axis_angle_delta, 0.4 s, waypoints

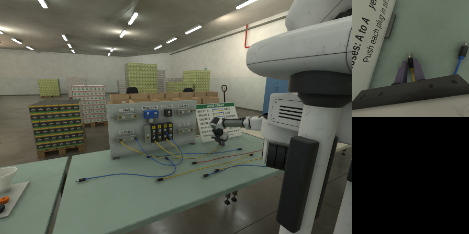R 866 -341 16, 23 -51 -83, -91 -42 0, 17. Base. Camera -26 490 475, 87 -44 -21, -44 -90 1

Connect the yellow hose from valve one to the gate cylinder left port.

position: 0.0 0.3 1.2; rotation: -0.03 0.00 1.00 1.5; gripper: 0.0
base: 0.0 0.0 0.0
